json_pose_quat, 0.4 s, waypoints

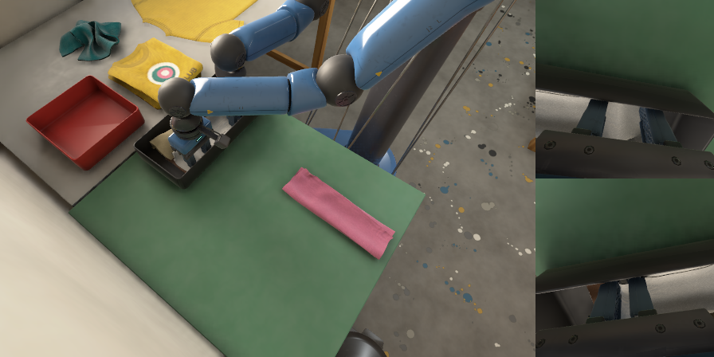R 444 -30 824, 0 1 -100, 88 47 0, 16. L 577 45 823, 0 0 -100, 88 48 0, 42. Base. Camera 600 497 1503, -21 -42 -88, -91 42 1
{"right": {"position": [0.444, -0.030, 0.824], "rotation": [0.000, -0.516, -0.857, -0.003], "gripper": 0.016}, "left": {"position": [0.577, 0.045, 0.823], "rotation": [0.001, 0.512, 0.859, -0.001], "gripper": 0.042}, "base": [0.000, 0.000, 0.000]}

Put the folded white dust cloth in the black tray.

{"right": {"position": [0.438, -0.032, 0.822], "rotation": [0.001, -0.513, -0.858, -0.003], "gripper": 0.025}, "left": {"position": [0.580, 0.046, 0.821], "rotation": [0.000, 0.517, 0.856, 0.001], "gripper": 0.048}}
